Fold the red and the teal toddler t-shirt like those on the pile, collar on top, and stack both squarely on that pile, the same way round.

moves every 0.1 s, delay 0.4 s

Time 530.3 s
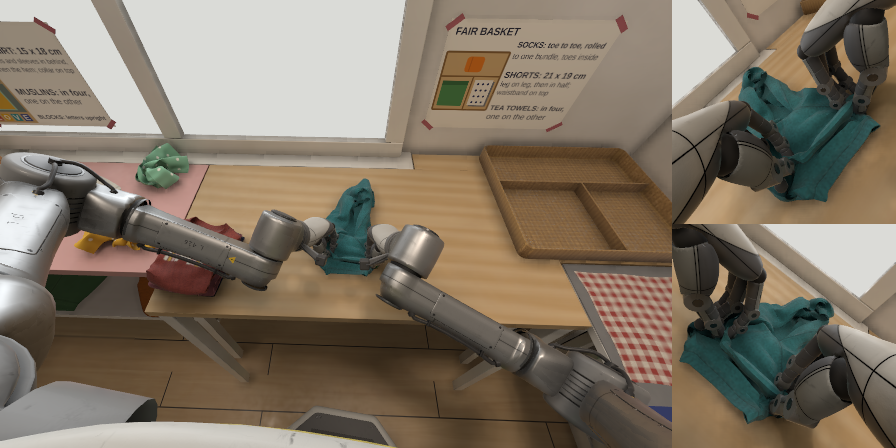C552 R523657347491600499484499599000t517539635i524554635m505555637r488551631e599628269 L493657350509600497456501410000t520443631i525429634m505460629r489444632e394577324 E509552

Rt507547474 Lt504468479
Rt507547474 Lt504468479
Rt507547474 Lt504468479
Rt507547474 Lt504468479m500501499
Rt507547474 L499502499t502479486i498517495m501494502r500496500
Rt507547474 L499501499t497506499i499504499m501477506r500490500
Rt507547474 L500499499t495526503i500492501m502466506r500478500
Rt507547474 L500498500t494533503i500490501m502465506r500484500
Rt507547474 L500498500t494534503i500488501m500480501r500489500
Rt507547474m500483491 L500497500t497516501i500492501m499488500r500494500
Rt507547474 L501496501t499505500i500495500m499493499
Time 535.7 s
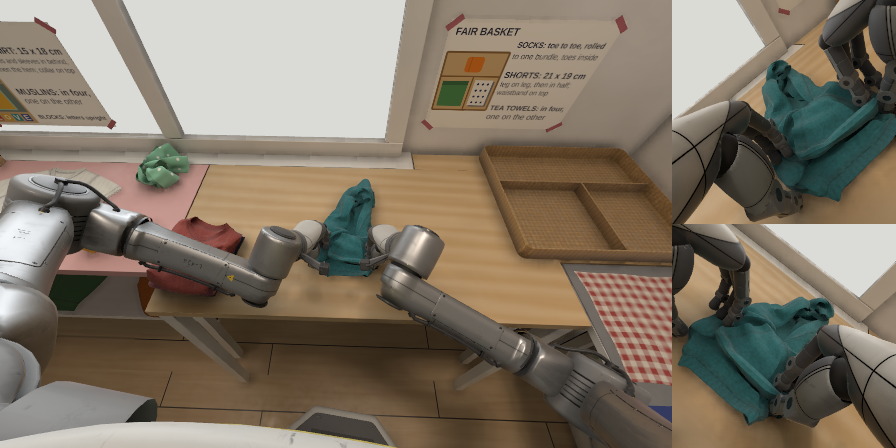C552 R523657347491600499484499599000t517539635i525553635m507554636r488551631e600628269 L490658351509599507472509404039t514477634i525423635m506423635r488424632e394583321 E509552

Rt507548473 Lt501495500i500505500m500504501r500506500
Rt507548473 Lt501495500i500506500m500504500r500506500
Rt507548473 Lt501495500i500506500m500505500r500506500
Rt507548473 Lt501495500i500506500m500505500r500506500
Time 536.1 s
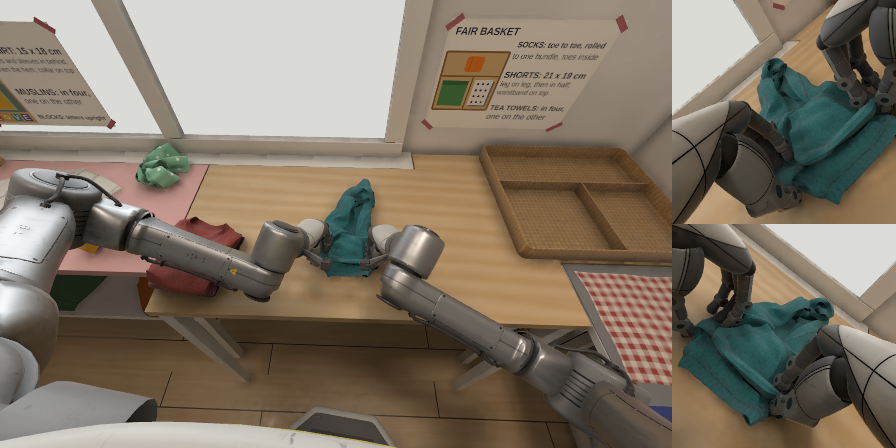C552 R523657347491600499484500599000t517539635i525553635m507554636r488551631e599628269 L491658351509600503471506404028t515472634i525428635m506428635r488431632e394582321 E509552

Rt507548473 Lt501495500i500507500m500505500r500506500
Rt507548473 Lt501495500i500507499m500505500r500506499
Rt507548473 Lt501495500i499508499m500505500r500506499
Rt507548473 Lt501494500i499507499m500505500
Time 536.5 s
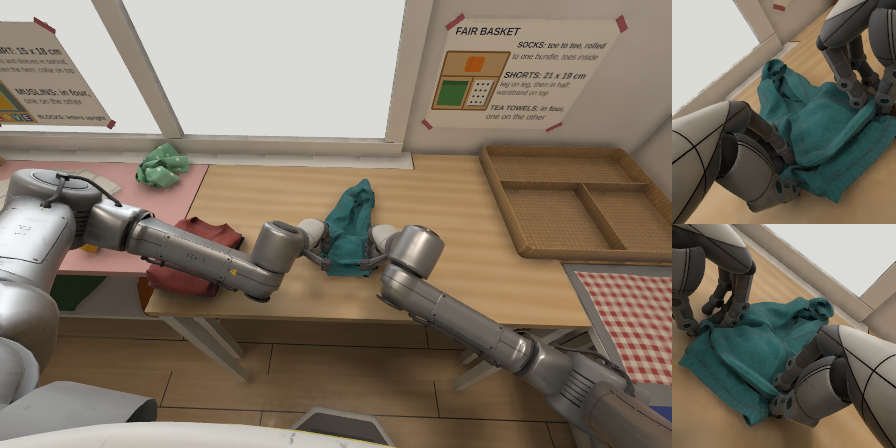C552 R523657347491600499484499599000t517539635i525553635m507554636r488551631e599628269 L491658351509600504471506404017t516466635i525434636m506433635r488439632e394582321 E509552

Rt507548473 Lt501493500i500506500m500502500
Rt507548473 Lt501492499i500507499m500499500
Rt507548473 Lt502488497i499507498m500504499
Rt507548473 Lt504471488i495517493m500510497
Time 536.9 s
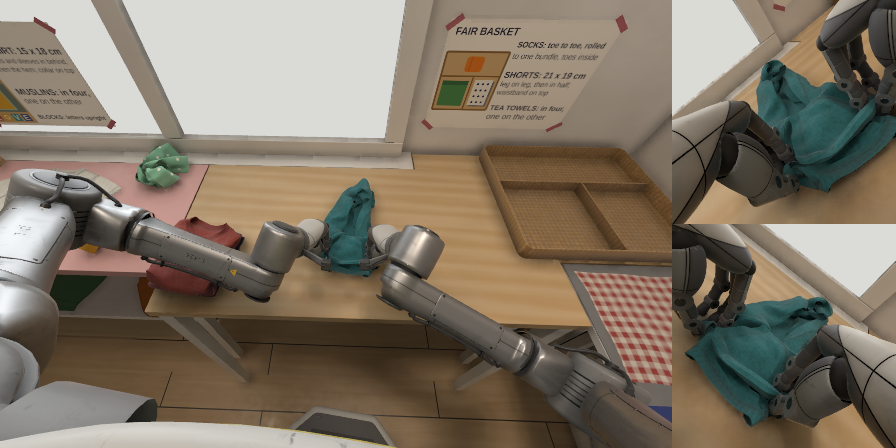C552 R523657347491600499484499599000t517539635i525553635m507554636r488551631e599628269 L491658351509600504471506404007t516462635i525441636m506438635r488446631e394582321 E509552

Rt507548473 Lt506456477i493524488m499515494
Rt507548473 Lt507451472i493527486m499513494
Rt507548473 Lt507452473
Rt507548473 Lt507453473
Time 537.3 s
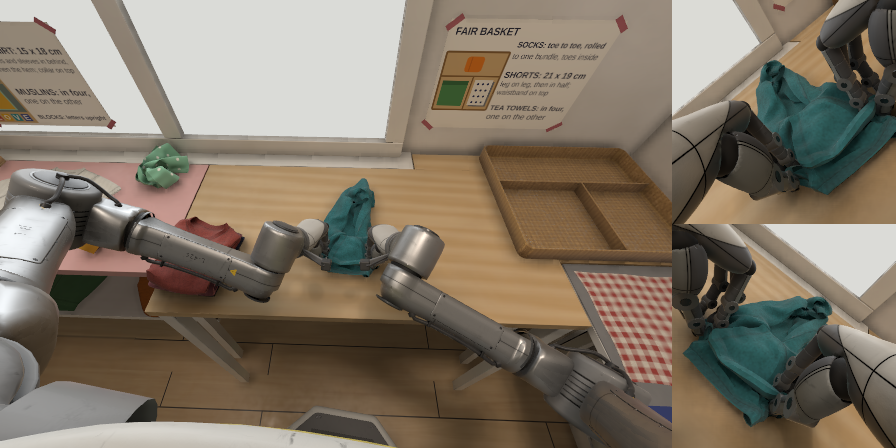C552 R523657347491600499484499599000t517539635i525553635m507554636r488551631e599628269 L491658351509600504471506404004t517461636i526444636m507439635r489448631e394582322 E509552

Rt507548473 Lt507453473
Rt507548473 Lt507453473
Rt507548473 Lt507453473
Rt507548473 Lt507453473
Rt507548473 Lt507453473
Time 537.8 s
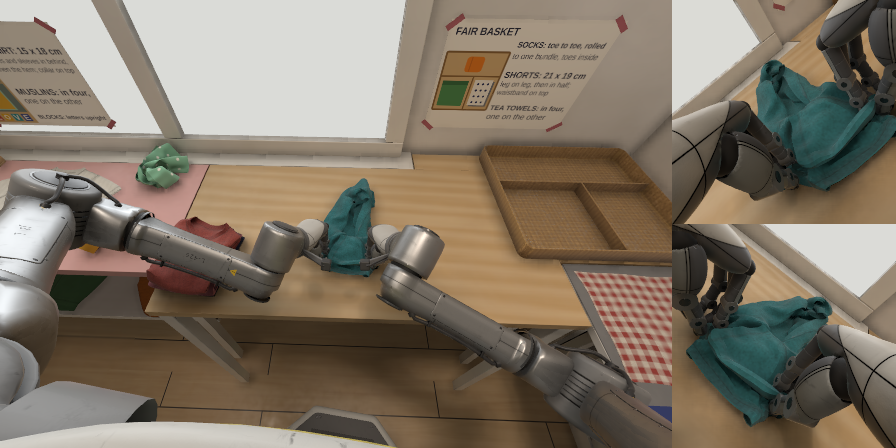C552 R523657347491600499484499599000t517539635i525553635m507554636r488551631e600628269 L491658351509600503471506404000t517459635i526444636m506444635r489448631e394582322 E509552

Rt507548473 Lt507453473
Rt507548473 L500501499t507453473
R500502498t507548473 L500500499t507453473
R500500498t507548473 L500499499t507453473
R501497499t507548473 L500496499t507453473
R501494499t507548473e503496505 L500493500t507454473
R501491499501500500500t507548473 L500490500501500500500t506457474
R500489500t507548473 L501488500t506457475e501491504
R500488500t507548473 L501488500t506457475
R501487501501500500500t507548473 L501488500t506457475
R501487501t507548473 L501487500501500500500t506457475
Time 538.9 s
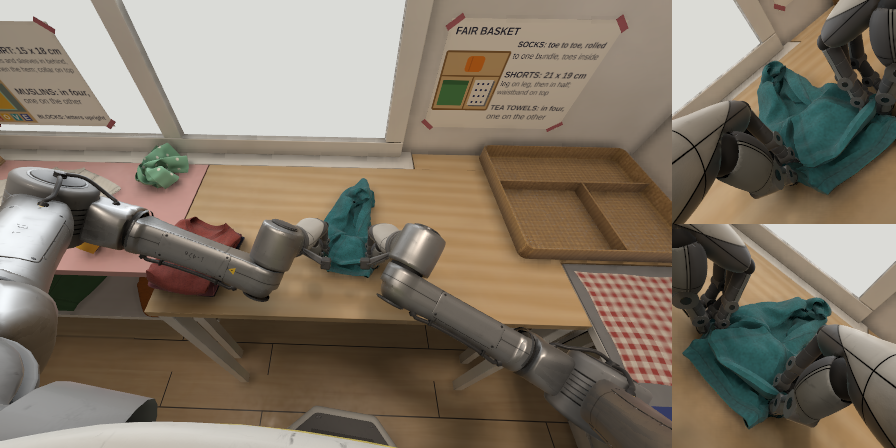C552 R523656346491600499484500599000t517539635i525553635m507555637r488551631e600627269 L491656351509600503471505404000t518455634i527441637m506451631r489448631e394581321 E509552

R501486501501500499500t507548473 L501486501502500500500t506457475i490531485
R501485502502500499500t507548473 L501485502502501500500t506457475m500505498
R501484503t507548473 L501484503502501500500t506457474
R501484503502501500500t507548473 L501483505t506458474i489532484
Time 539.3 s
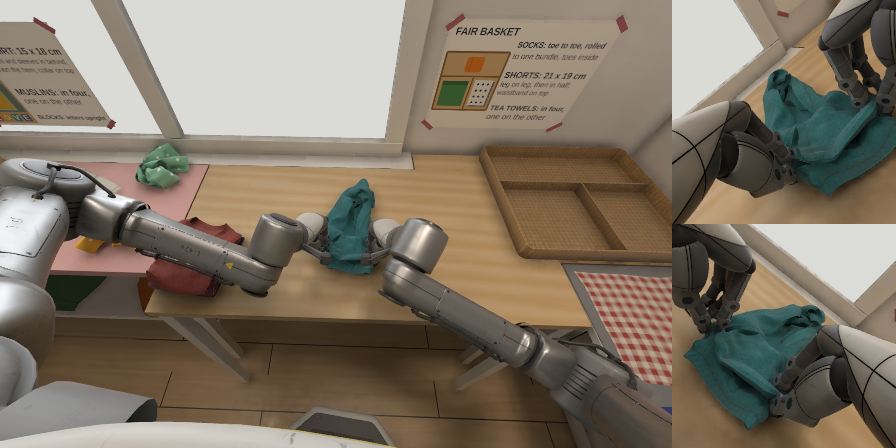C552 R523651347491600500484498599000t517539635i525553635m507555637r488551631e600626271 L491652351509600504471506404000t518454634i528441637m506451631r489448631e394578322 E509552

R502483504502501500500t507548473 L502483505502500500500t506457474m499506497e502487506
R502482505502500500500t507548473 L503482506502501500500t506457474
R502481506502500499500t507548473 L503481506502501500500t506457474
R502481506t507548473 L502481507t506457474
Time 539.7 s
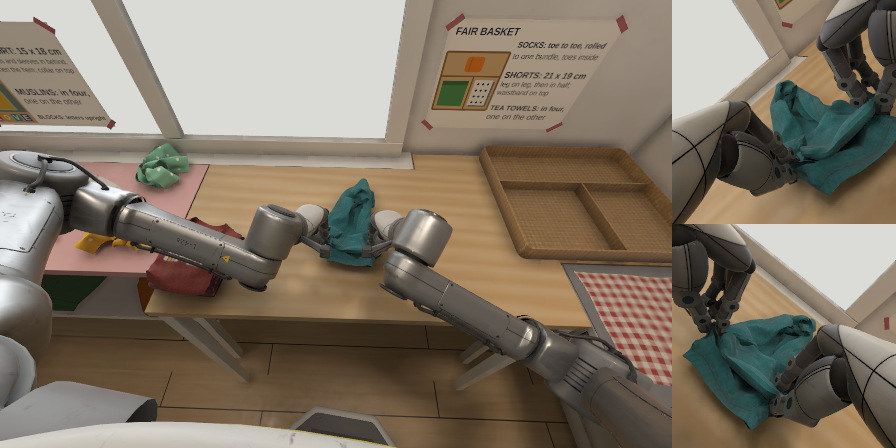C552 R524645348492600502484496599000t517539635i525553635m507555637r488551631e600624273 L491645353509599507471509405000t518453634i528440637m507451632r489448631e393575323 E509552

R502483505501501500500t507548473 L501483506502500500500t506457474
R502486504502501500500t507548473 L502486504t506457474
R501491502t507548473e502494507 L502491502t506457474
R501496500t507548473 L501495501t506457474
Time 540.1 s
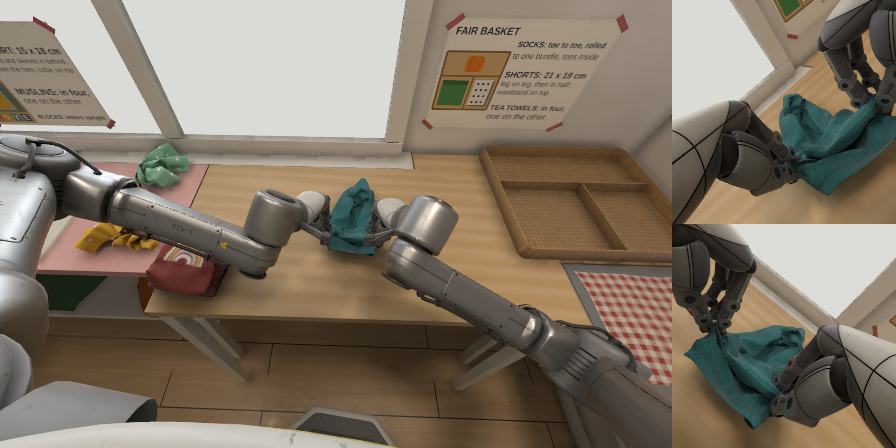C552 R524637351493600506485493599000t517539635i525553635m507555637r488551631e600622277 L492637356509599509470512405000t518453634i528440637m508451632r489448631e393570325 E509552

Rt507547473 Lt506457474
Rt507547473 Lt506457474
R500499499t507548473 Lt506457474
Rt507547473 Lt506457474
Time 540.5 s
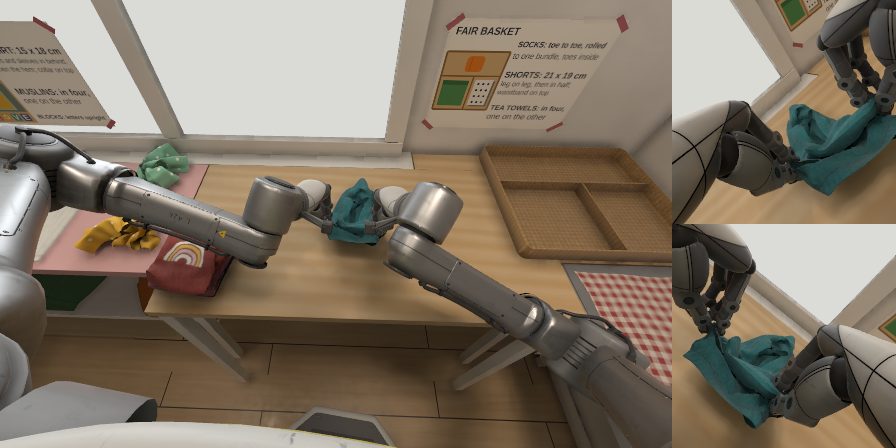C552 R525631353493599507486492599000t517539635i525553635m507555637r488551631e600620281 L492632358509599511470513406000t518453634i528440637m508451632r489448631e393566326 E509552

Rt507547473 Lt506457474
Rt507547473 Lt506457474
Rt507547473 Lt506457474
Rt507547473 Lt506457474
Rt507547473 Lt506457474
Rt507547473 Lt506457474
Rt507547473 Lt506457474
Rt507547473 Lt506457474
Rt507547473 Lt506457474
R501497500t507547473 L501498499t506457474
R501493501501500500500t507547473 L501494501501501499500t506457474
R501488503502500500500t507547473 L501488503502501499500t506457474
R502483505502500500500t507547473 L502482506503500500500t506457474
R502479506503500499500t507547473 L502479508503500500500t506457474e502486504
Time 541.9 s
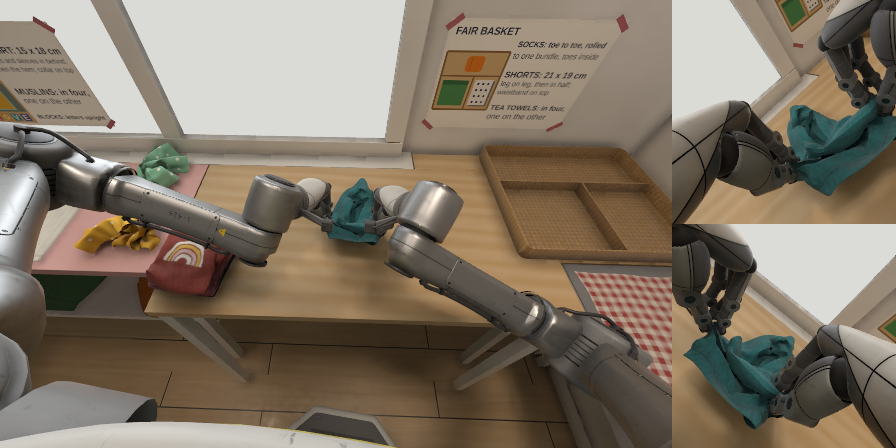C552 R525631353493599507486492599000t517539635i525553635m507555637r488551631e600619281 L492631359509599511470513406000t518453634i528440637m508451632r489448631e393566326 E509552

R503476508504500499500t507547473 L503477509503500499500t506457474e501483504
R503475509504501499500t507547473 L503475509504501499500t506457474
R503475509503501499500t507547473 L503474509504501500500t506457474
R503474510504500500500t507547473 L503474510504500500500t506457474
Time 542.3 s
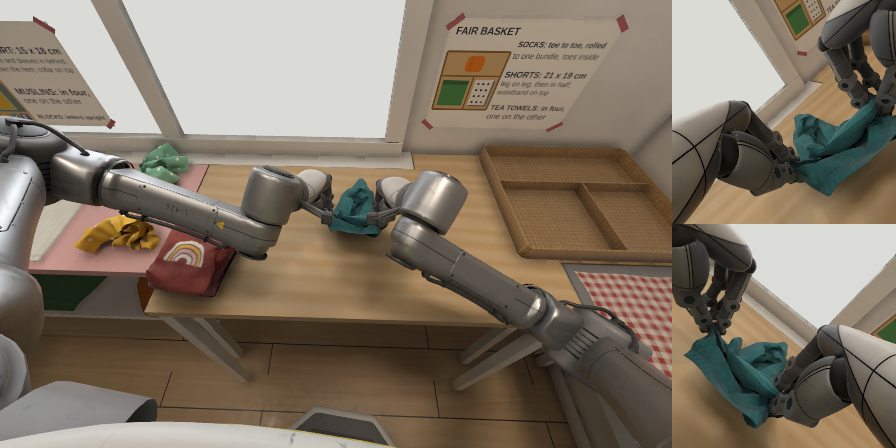C552 R526626356493599510486489598000t517539635i525553635m507555637r488551631e600618283 L493626361510598514469517406000t518453634i528440637m507451632r489448631e393564326 E509552

R504475510504500500500t507547473 L504475511504500499500t506457474
R504476510504500499500t507547473 L504476511504501499500t506457474
R503476511504501499500t507547473 L504476511504501500500t506457475e503486503
R503475511504501499500t507547473 L503475511504500500500t506457475e503485503
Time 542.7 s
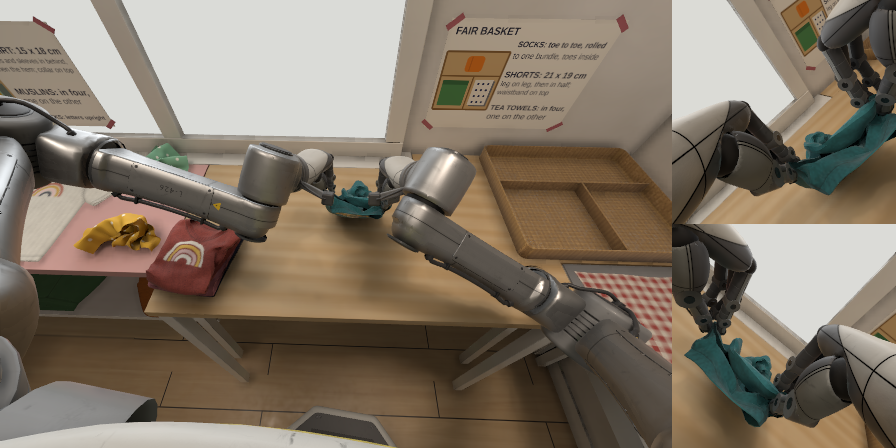C552 R527615360494599515487484598000t517539635i525553635m507555637r488551631e600613289 L494615366511598519469522408000t518453634i528440637m507451632r489448631e393557327 E509552

R503475511504500499500t507547473 L503476512504500499500t506457474e502485502
R504476512504500500500t507547473e500492507 L504476512503500499500t506458474e502487502
R504476512504500500500t507547473e502485511 L504476512503500499500t506458474e503489502
R504477512503500499500t507547473 L504477512504500499500t506458474
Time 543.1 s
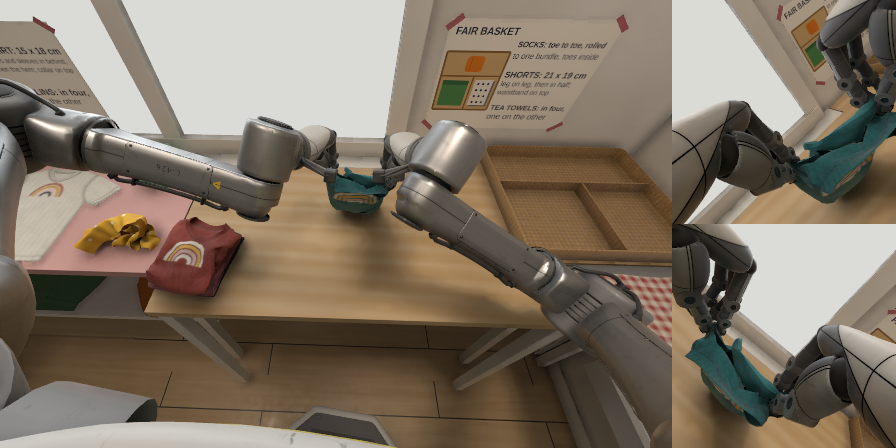C552 R528604366495598521488478597000t517539635i525553635m507555637r488551631e600609294 L496605372512596525468527409000t518452634i529440637m507451632r489448631e393551328 E509552

R505477513504500499500t507547473 L504477513504500499500t506458474
R504477514504500500500t507547474 L504477514504500499500t506458474
R504477514504500500500t507547474 L505476514504500499500t506458474
R504477513504500499500t507547474 L505477513504500500500t506458474
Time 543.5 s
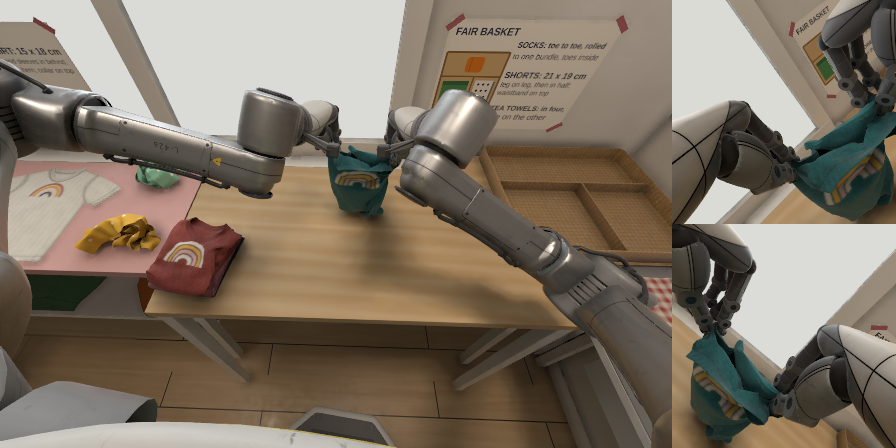C552 R530594372496596526487473596000t517540635i525553635m507555637r488551631e600603299 L497595378513595529468532411000t518452634i529440637m508451632r489448631e394545329 E509552

R505477513504500499500t507547474 L504477514504500500500t506458474e507490503
R505477514504500500500t507547474 L505477513504500499500t506458474e504488502
R505477514504500500500t507547474 L504477513504500499500t506458474
R504477513504500499500t507547474 L504477514504500499500t506458474
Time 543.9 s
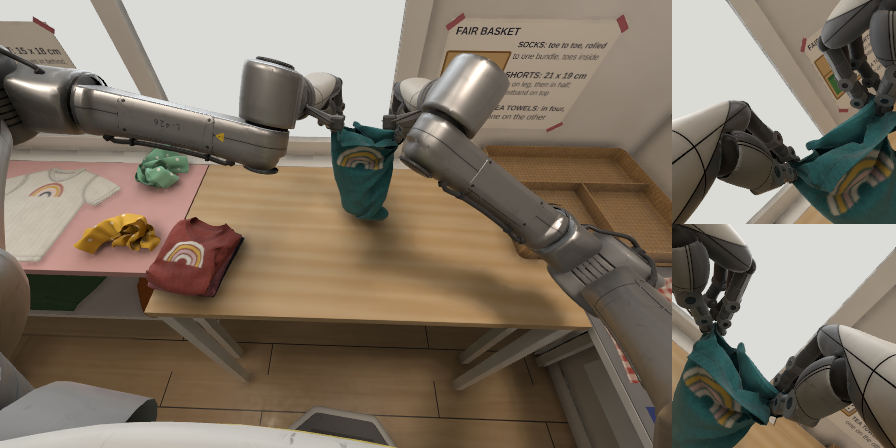C552 R531585379497595531487469594000t517540635i525553635m507555637r488551631e600596303 L499585385514593534469537413000t518452634i529440637m508451632r489448631e395541330 E509552

R504476513504500499500t507547474 L504476514504500499500t506458474
R504478513504500500500t507547474 L504478512504500499500t506458474
R504479512504500500500t507547474 L504479512504500500500t506458474
R504481510503500499500t507547474e501486505 L504481511503500500500t506458474
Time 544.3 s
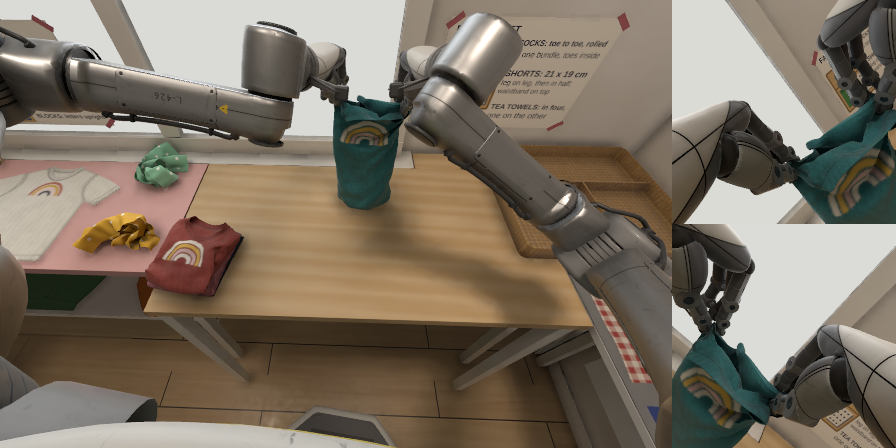C552 R533574386498593536487464592000t517540635i525553635m507555637r488551631e599590308 L500574391515591539469542415000t518452634i529440637m507451632r489448631e397536330 E509552

R503486507502500499500t507547474 L503486508502500499500t506458474
R502491504502500500500t507547474 L502490504t506458474
Rt507547474 L500495501501500500500t506458474
R500498499t507547474 Lt506458474
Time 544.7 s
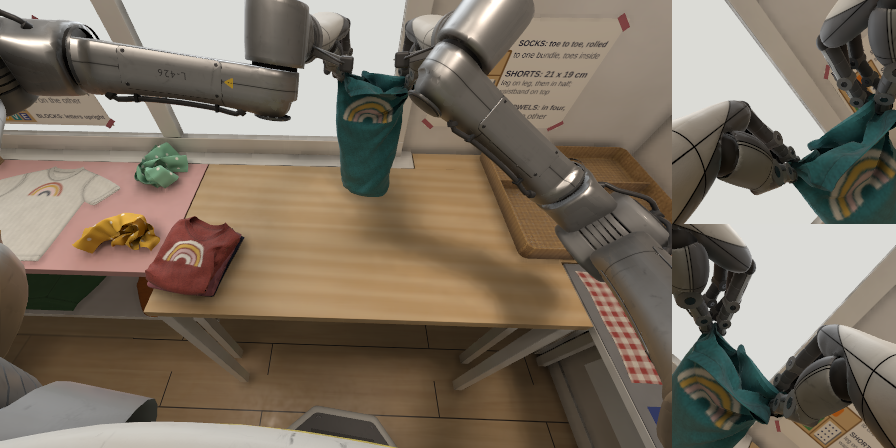C552 R535565392499591541486460590000t517540635i525553635m507555637r488551631e599584311 L502565398515589544469546417000t518452634i529440637m507451632r489448631e400533331 E509552

Rt507547474 Lt506458474
Rt507547474 Lt506458474
Rt507547474 Lt506458474
Rt507547474 Lt506458474
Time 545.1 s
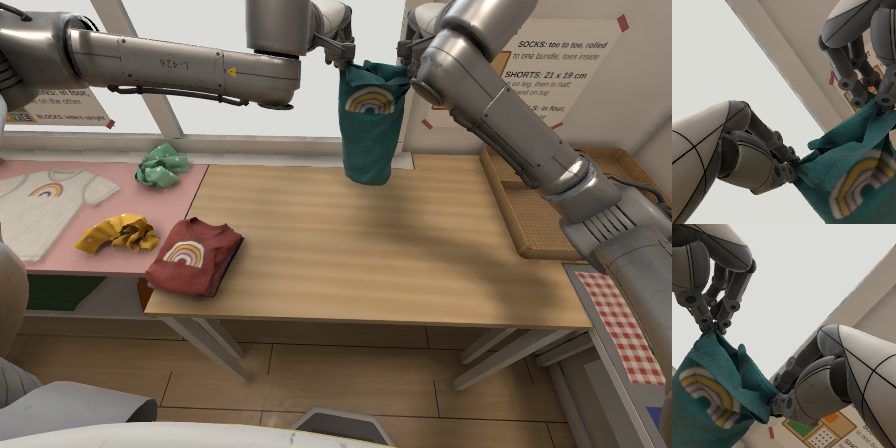C552 R535563394499591542486458590000t517540635i525554635m507555637r488551631e599581312 L503563400516588545469548418000t518452634i529440637m507451632r489448631e400531331 E509552

Rt507547474 Lt506458474
Rt507547474 Lt506458474
Rt507547474 Lt506458474
Rt507547474 Lt506458474
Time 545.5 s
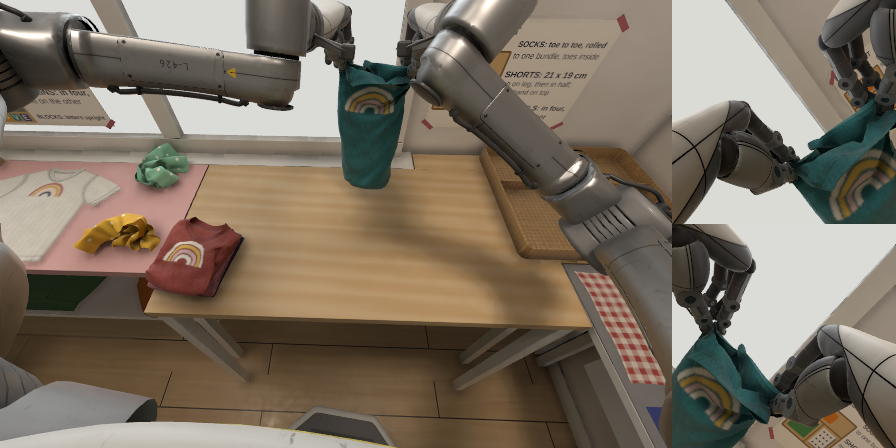C552 R535563394499591542486458590000t517540635i525554635m507555637r488551631e599581312 L503563400516588545469548418000t518452634i529440637m507451632r489448631e400531331 E509552

Rt507547474 Lt506458474
Rt507547474 Lt506458474
Rt507547474 Lt506458474
Rt507547474 Lt506458474
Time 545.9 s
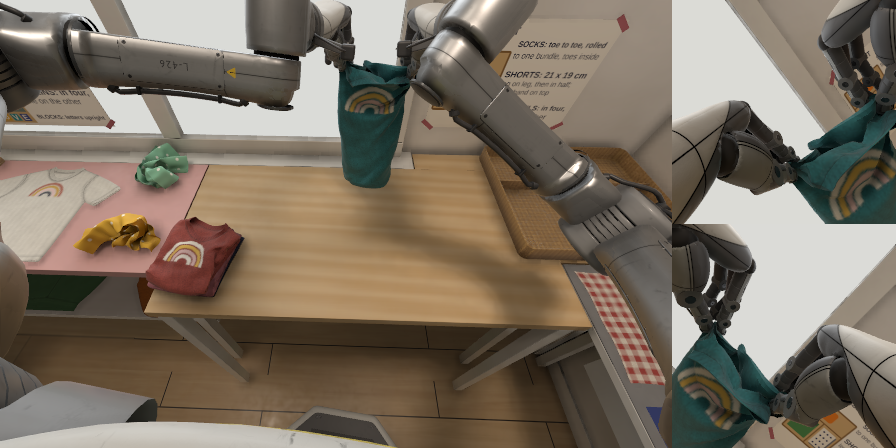C552 R535563394499591542486458590000t517540635i525554635m507555637r488551631e599581312 L503563400516588545469548418000t518452634i529440637m507451632r489448631e400531331 E509552

Rt507547474 Lt506458474
Rt507547474 Lt506458474
Rt507547474 Lt506458474
R501498499t507547474 L501498498t506458474
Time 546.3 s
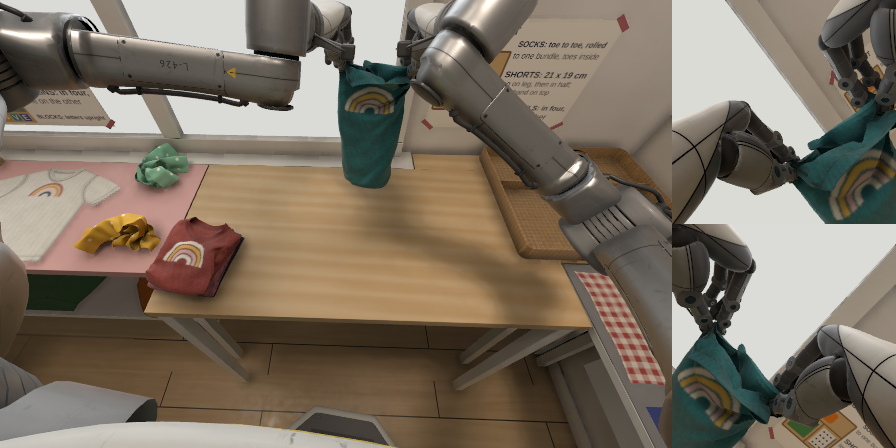C552 R535563394499591542486458590000t517540635i525554635m507555637r488551631e599581312 L503563400516588545469548418000t518452634i529440637m507451632r489448631e400531331 E509552

R501493499t507547474e500494500 L501494498t506458474e502494501
R500486498t507547474e500486500 L501486499t506458474e502486501
R500479498t507547474e499480501 L500478498t506458474e502480501
R500476498t507547474e499478501 L500475498t506458474e502479501
R500477498t507547474e499478501 L500477498t506458474e502480501
R500482498t507547474e500482499 L500483499t506458474e502484502
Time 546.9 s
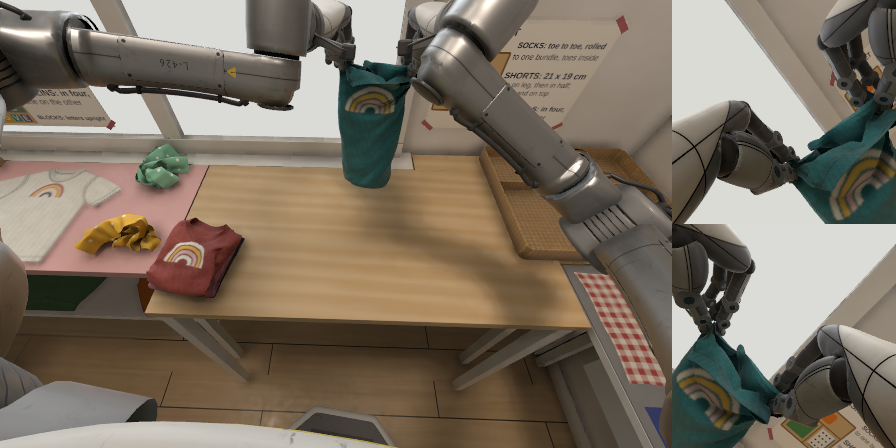C552 R535562394499591542486458590000t517540635i525554635m507555637r488551631e599582312 L503563400516588545469548418000t518452634i529440637m507451632r489448631e401532331 E509552

R501491499t507547474 L500491499t506458474
Rt507547474 Lt506458474
Rt507547474 Lt506458474
Rt507547474 Lt506458474
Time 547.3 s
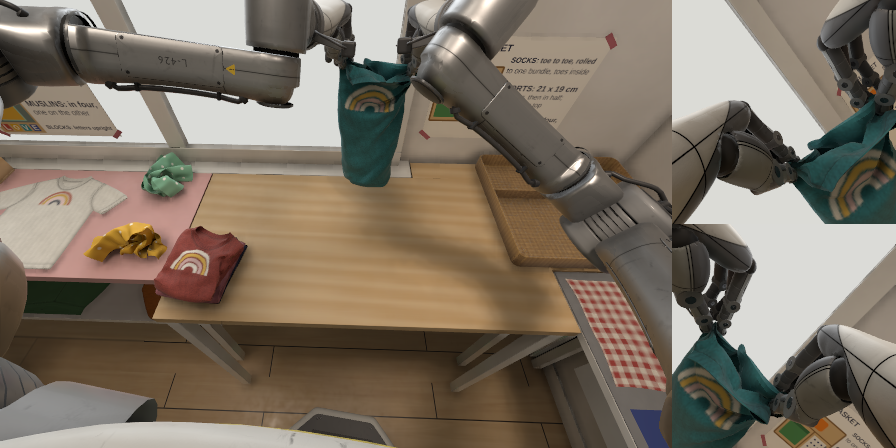C552 R535562394499591542486458590000t517540635i525554635m507555637r488551631e599581312 L503562400516588545469548418000t518452634i529440637m507451632r489448631e401531331 E509552

Rt507547474 Lt506458474
Rt507547474 Lt506458474
Rt507547474 Lt506458474
Rt507547474 Lt506458474 B498505500
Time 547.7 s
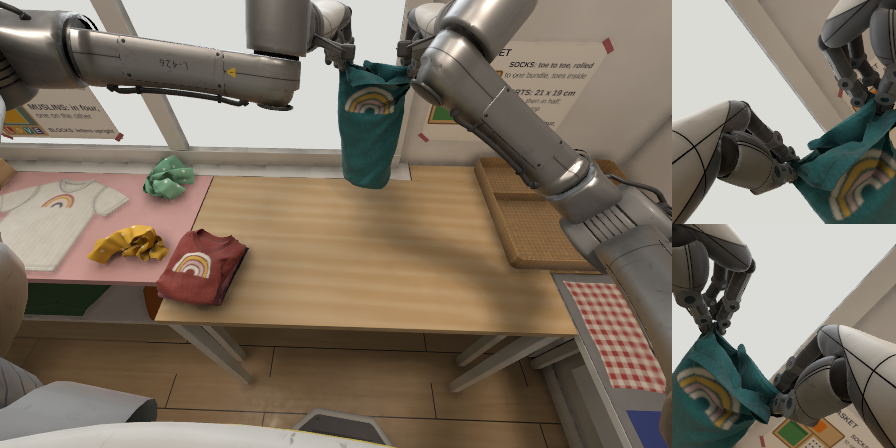C552 R535563394499591542486458590000t517540635i525554635m507555637r488551631e599581312 L503563400516588545469548418000t518452634i529440637m507451632r489448631e400531331 E509552

Rt507547474 Lt506458474 B494513499
Rt507547474 Lt506458474 B490521498
Rt507547474 Lt506458474 B487528498
Rt507547474 L495498497t506458474 B483536498
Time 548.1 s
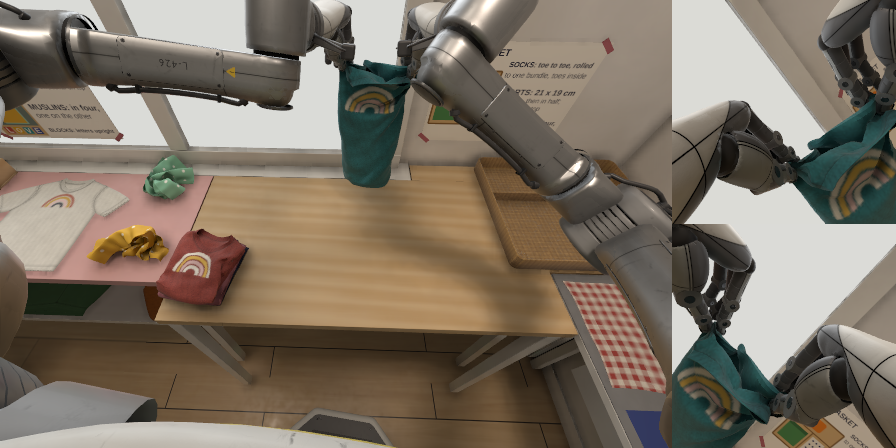C552 R535562394499591542486458590000t517540635i525554635m507555637r488551631e599581312 L503563400516588545469548418000t518452634i529440637m507451632r489448631e400531331 E509552

Rt507547474 Lt506458474 B480542497
Rt507547474 Lt506458474 B478548497
Rt507547474 Lt506458474 B476553497
Rt507547474 Lt506458474 B473558496
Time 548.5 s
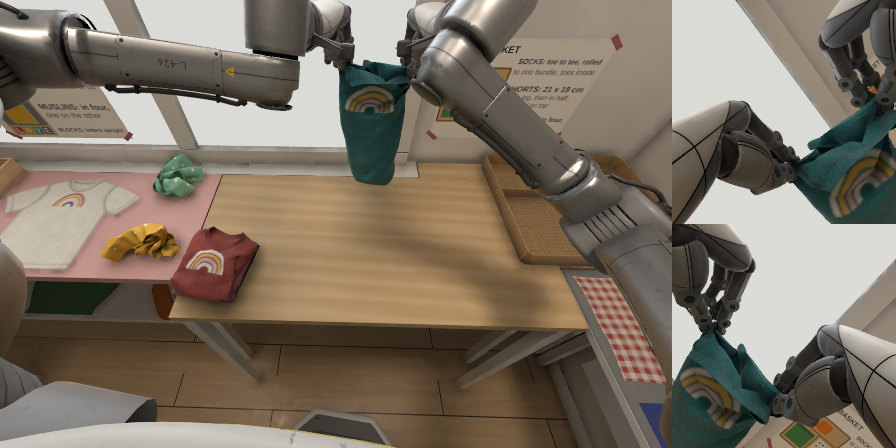C552 R535562394499591542486458590000t517540635i525554635m507555637r488551631e600581312 L502563400515588545469548418000t518452634i529440637m507451632r489448631e401531331 E509552

Rt507547474 Lt506458474 B472561496
Rt507547474 Lt506458474 B471562496
Rt507547474 Lt506458474 B471562496
Rt507547474 Lt506458474 B471563496
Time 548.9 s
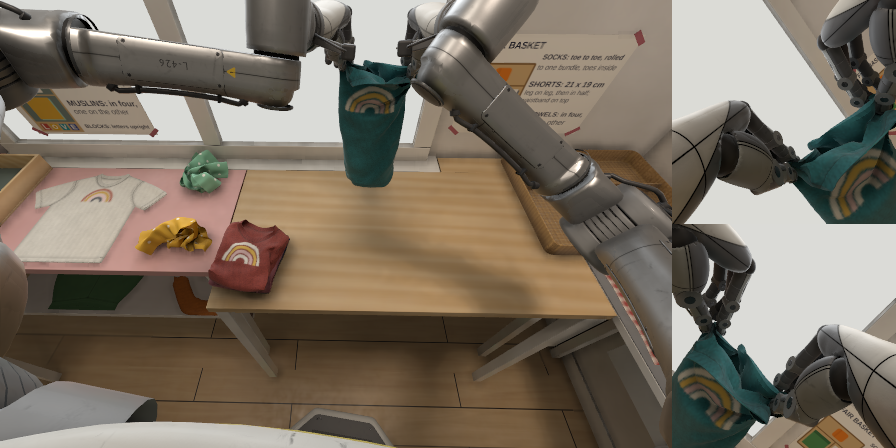C552 R535563394499591542486458590000t517540635i525554635m507555637r488551631e602581313 L503563400515588545469548418000t518452634i529440637m507451632r489448631e403531332 E509552

Rt507547474 Lt506458474 B472561496
Rt507547474 Lt506458474 B473558496
Rt507547474 Lt506458474 B475554496
Rt507547474 Lt506458474 B477550497
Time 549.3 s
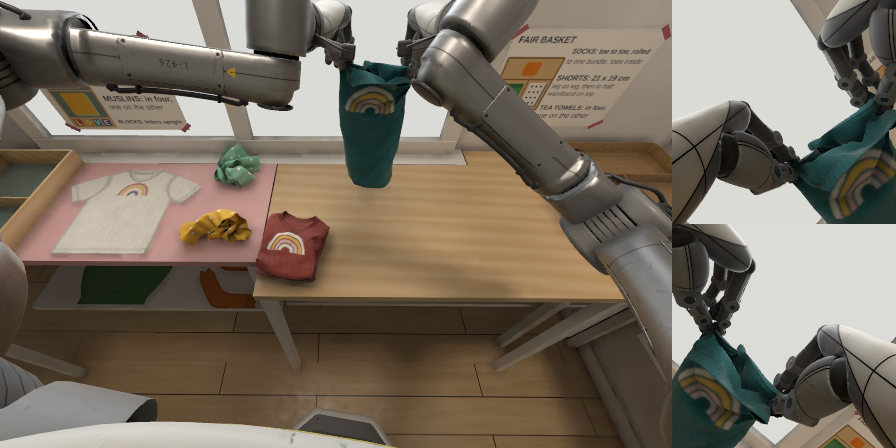C552 R535562394499591542486458590000t517540635i525554635m507555637r488551631e603581313 L503563400516588545469548418000t518452634i529440637m507451632r489448631e404531333 E509552

Rt507547474 Lt506458474 B480544497
Rt507547474 Lt506458474 B482537497
Rt507547474 Lt506458474 B486530498
Rt507547474 Lt506458474 B490522499
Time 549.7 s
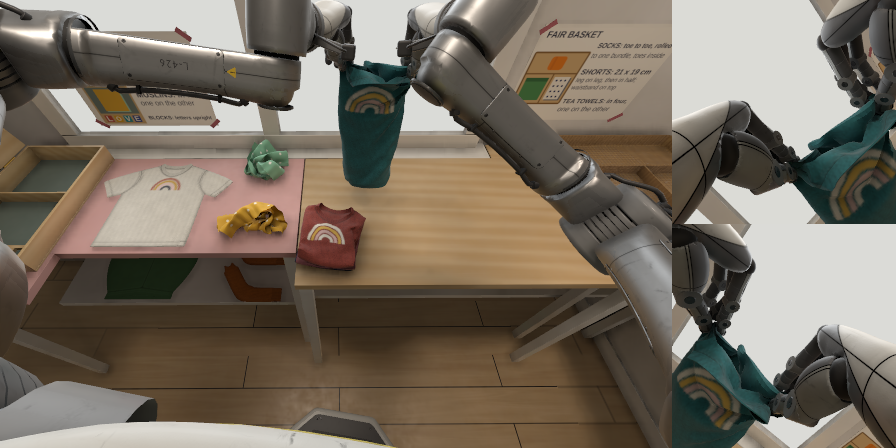C552 R535562394499591542486458590000t517540635i525554635m507555637r488551631e603581313 L503563400516588545470548418000t518452634i529440637m507451632r489448631e404531332 E509552

Rt507547474 Lt506458474 B493514499
Rt507547474 Lt506458474 B497506500
Rt507547474 Lt506458474
Rt507547474 Lt506458474
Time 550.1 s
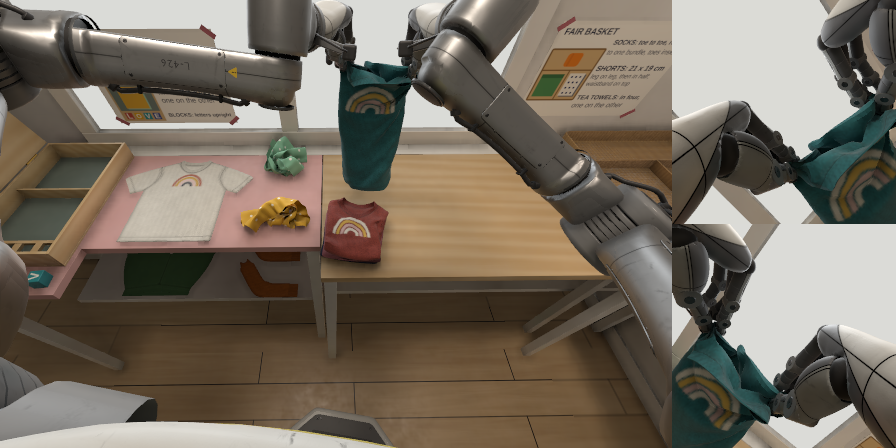C552 R536562394499591542486458590000t517540635i525554635m507555637r488551631e602581313 L503563400516588545469548418000t518452634i529440637m507451632r489448631e403531332 E509552

Rt507547474 Lt506458474
Rt507547474 Lt506458474
Rt507547474 Lt506458474
Rt507547474 Lt506458474
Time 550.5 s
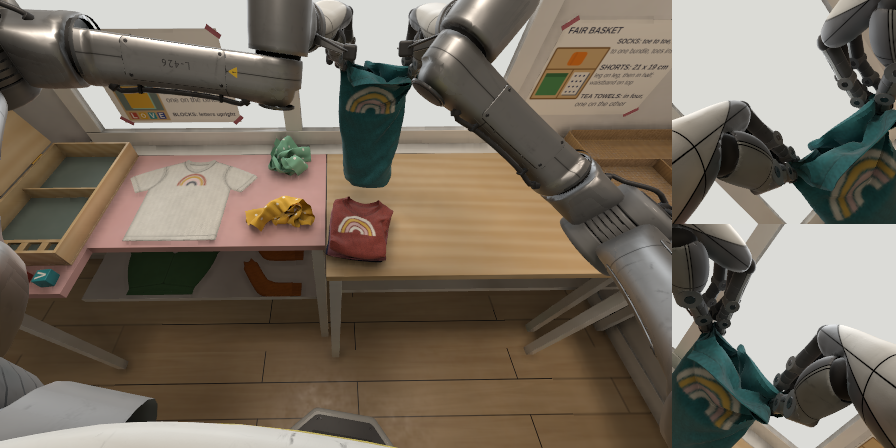C552 R536563394499591542486458590000t517540635i525554635m507555637r488551631e600581312 L503563400516588545469548418000t518452634i529440637m507451632r489448631e401531332 E509552

Rt507547474 Lt506458474
Rt507547474 Lt506458475
Rt507547474 Lt506458475
Rt507547474 Lt506458474
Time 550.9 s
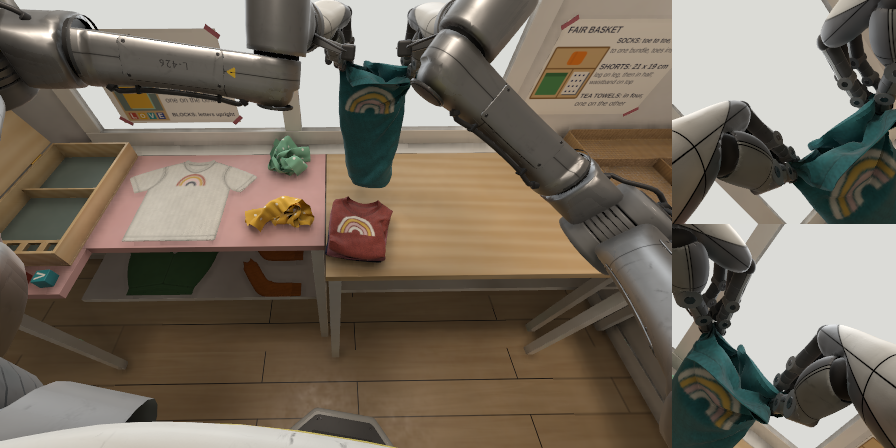C552 R535562394499591542486458590000t517540635i525554635m507555637r488551631e599581312 L503563400516588545469548418000t518452634i529440637m507451632r489448631e401531331 E509552

Rt507547474 Lt506458474
Rt507547474 Lt506458474
Rt507547474 Lt506458474
Rt507547474 Lt506458475
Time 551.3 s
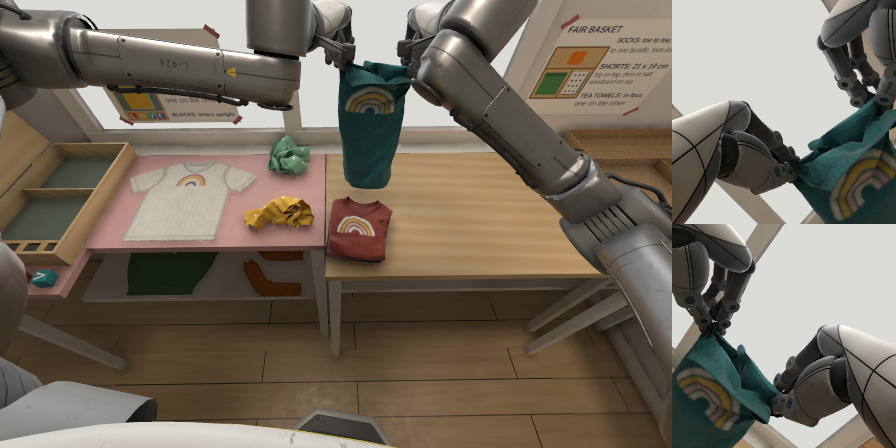C552 R535562394499591542486458590000t517540635i525554635m507555637r488551631e599581312 L503563400516588545469548418000t518452634i529440637m507451632r489448631e400531331 E509552

Rt507547474 Lt506458475
Rt507547474 Lt506458474
Rt507547474 Lt506458474
Rt507547474 Lt506458474
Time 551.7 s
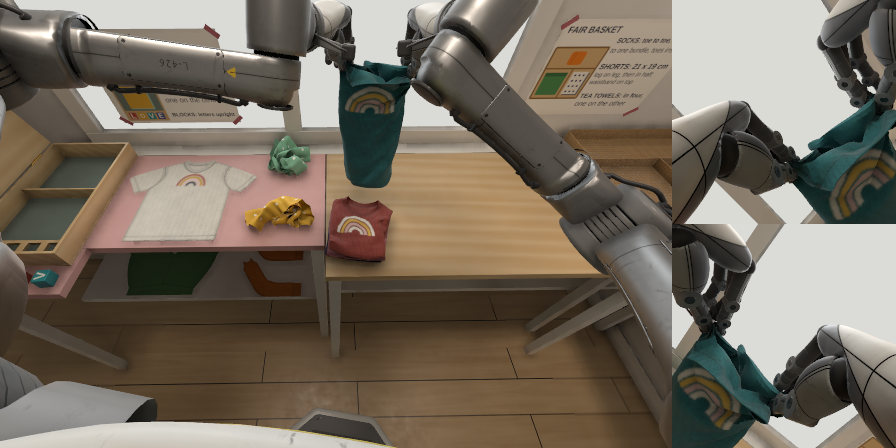C552 R535562394499591542486458590000t517540635i525554635m507555637r488551631e599581312 L503563400516588545469548418000t518452634i529440637m507451632r489448631e401531331 E509552

Rt507547474 Lt506458474
Rt507547474 Lt506458475
Rt507547474 Lt506458475
Rt507547474 Lt506458474
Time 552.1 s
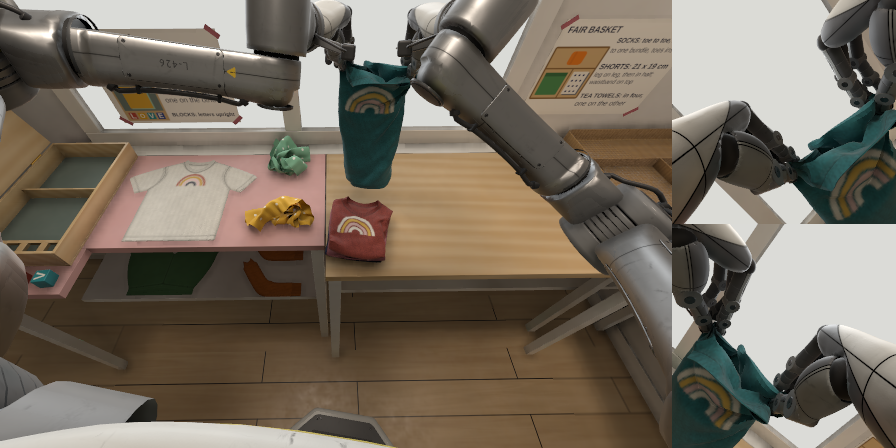C552 R535562394499591542486458590000t517540635i525554635m507555637r488551631e599581312 L503563400516588545469548418000t518452634i529440637m507451632r489448631e401531331 E509552

Rt507547474 Lt506458474
Rt507547474 Lt506458474
Rt507547474 Lt506458475
Rt507547474 Lt506458475
Rt507547474 Lt506458474
R500500499498500500500t507547474 L500500498498500500500t506458474
R500501499496499501500t507547474 L500501498496499501500t506458474
R500502499495499501500t507547474 L500501499495499501500t506458475
R501502500493499501500t507547474 L500502499493499501500t506458475
R501503500492499501500t507547474 L500503498492499501500t506458474
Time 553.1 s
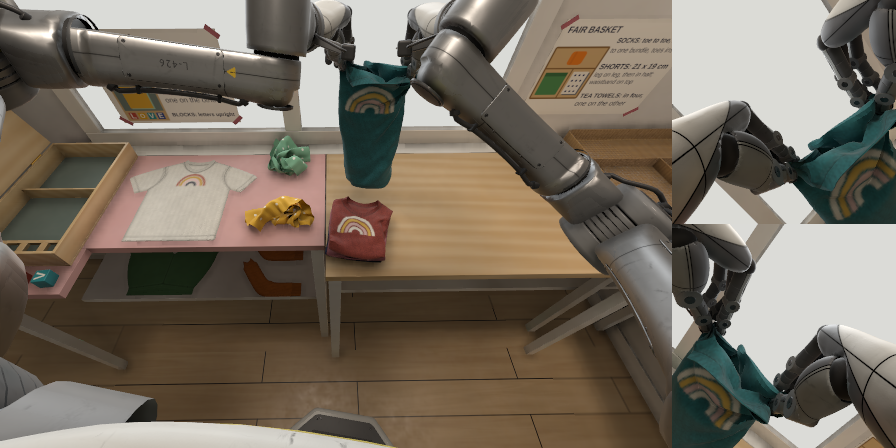C552 R535562394499591542486458590000t517540635i525554635m507555637r488551631e599581312 L503563400516588545469548418000t518452634i529440637m507451632r489448631e401531331 E509552

R500503500492499501500t507547474 L500503498492499501500t506458474
R500503500492499502500t507547474 L500503498492499502500t506458474
R500503500492499502500t507547474 L500503498492499502500t506458474
R501503500492499501500t507547474 L500502498492499501500t506458474
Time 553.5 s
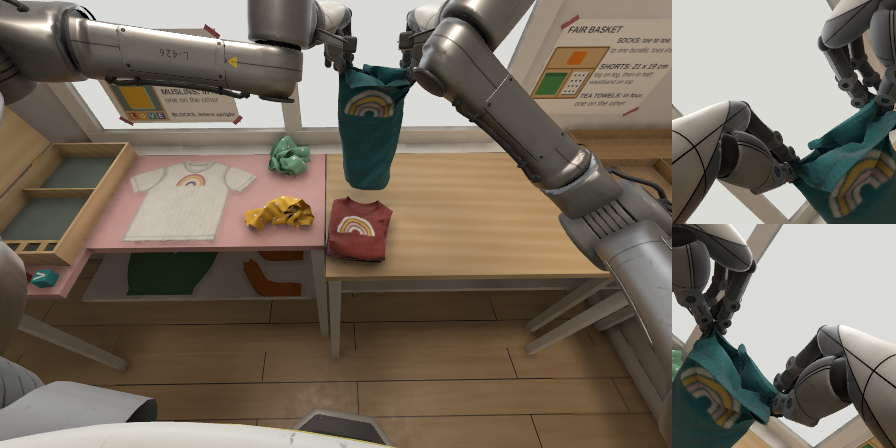C552 R535564394497594535486465593000t517540635i525553635m507555637r488551631e598579313 L502564400514591538470541414000t518452634i529440637m507451632r489448631e402529332 E509552

R501502500493499501500t507547474 L500502499492499501500t506458474
R500502500493499501500t507547474 L500503499493499502500t506458474
R500502499494499501500t507547474 L500502498494499502500t506458474
R500502499495499501500t507547474 L500501498495499501500t506458474e505494501
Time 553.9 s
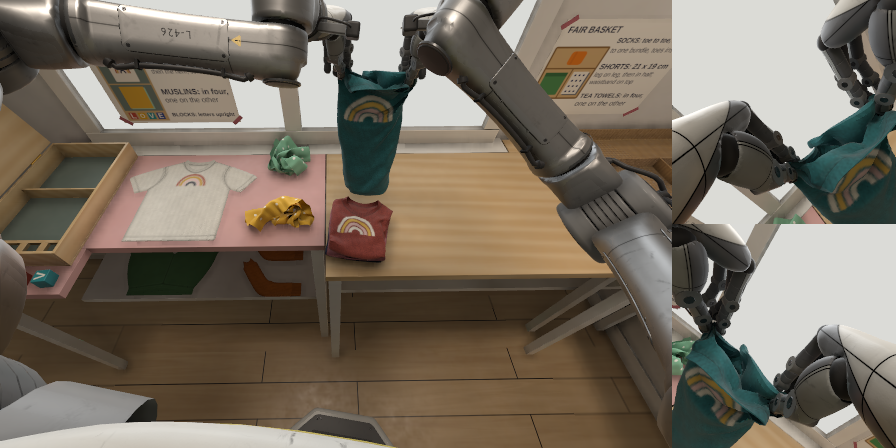C552 R535566394495597522485477596000t517540635i525553635m507555637r488551631e597577315 L502566399512596527471529409000t518452634i529440637m507451632r489448631e404526332 E509552

Rt507547474 Lt506458474
R500499498499500500500t507547474 L500499498499500500500t506458474
Rt507547474 Lt506458474
Rt507547474 Lt506458474
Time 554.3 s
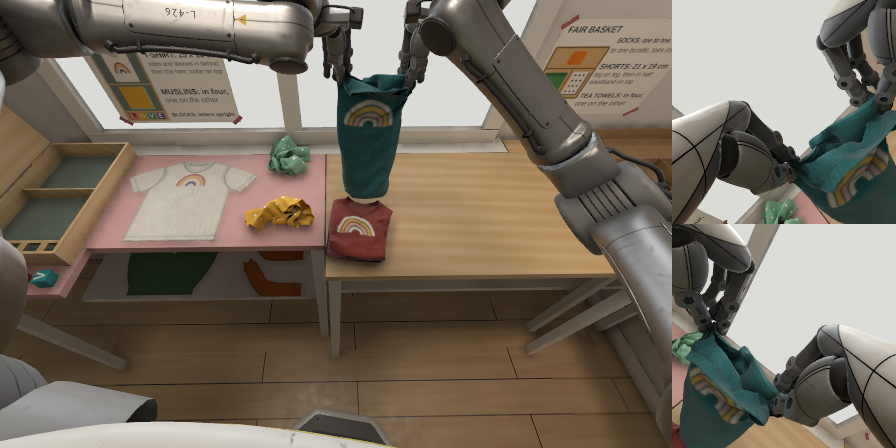C552 R535568394493599512484487598000t517540635i525553635m507555637r488551631e595574316 L502568399510598516472518406000t518452634i529440637m507451632r489448631e406524333 E509552

Rt507547474 Lt506458474
R501499499t507547474 L501499499t506458474
Rt507547474 Lt506458474
Rt507547474 Lt506458474
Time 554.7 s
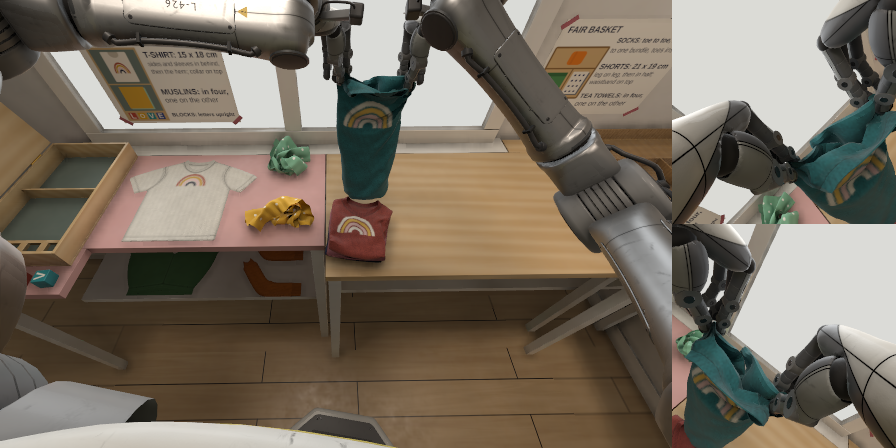C552 R535568394493599509483490598000t517540635i525553635m507555637r488551631e595574316 L502569398509599513472515405000t518452634i529440637m507451632r489448631e406522332 E509552

Rt507547474 Lt506458474
Rt507547474 Lt506458474
Rt507547474 Lt506458474
Rt507547474 Lt506458474
